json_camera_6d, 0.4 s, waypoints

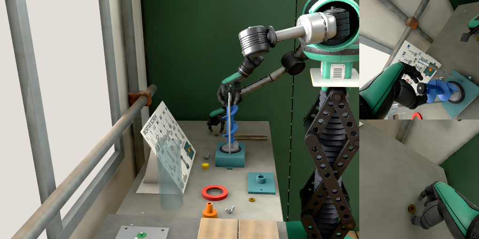R 196 56 2202, 5 95 32, -87 -12 47, 26, tips 15 18 124, 15 75 125, 6 43 74, -10 40 66, -21 39 59. L 222 -79 1823, -3 99 12, 93 7 -37, 36, tips 15 -21 124, 24 -72 126, 6 -72 125, -10 -40 61, -22 -40 55. Base. Camera 795, -5 -95 -32
{"right": {"position": [0.196, 0.056, 2.202], "rotation": [-0.484, 0.302, -0.821, -0.874, -0.118, 0.472], "gripper": 0.026, "thumb": [0.015, 0.018, 0.124], "index": [0.015, 0.075, 0.125], "middle": [0.006, 0.043, 0.074], "ring": [-0.010, 0.040, 0.066], "little": [-0.021, 0.039, 0.059]}, "left": {"position": [0.222, -0.079, 1.823], "rotation": [0.376, -0.104, 0.921, 0.926, 0.073, -0.370], "gripper": 0.036, "thumb": [0.015, -0.021, 0.124], "index": [0.024, -0.072, 0.126], "middle": [0.006, -0.072, 0.125], "ring": [-0.010, -0.040, 0.061], "little": [-0.022, -0.040, 0.055]}, "base": [0.000, 0.000, 0.000]}

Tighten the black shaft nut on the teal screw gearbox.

{"right": {"position": [0.196, 0.056, 2.201], "rotation": [-0.484, 0.302, -0.821, -0.874, -0.118, 0.471], "gripper": 0.026, "thumb": [0.015, 0.018, 0.124], "index": [0.015, 0.075, 0.125], "middle": [0.006, 0.044, 0.074], "ring": [-0.010, 0.040, 0.065], "little": [-0.022, 0.039, 0.060]}, "left": {"position": [0.222, -0.078, 1.822], "rotation": [-0.538, -0.026, 0.843, 0.826, -0.219, 0.520], "gripper": 0.037, "thumb": [0.015, -0.021, 0.124], "index": [0.024, -0.072, 0.125], "middle": [0.006, -0.073, 0.125], "ring": [-0.010, -0.041, 0.065], "little": [-0.021, -0.039, 0.059]}, "base": [0.000, 0.000, 0.000]}
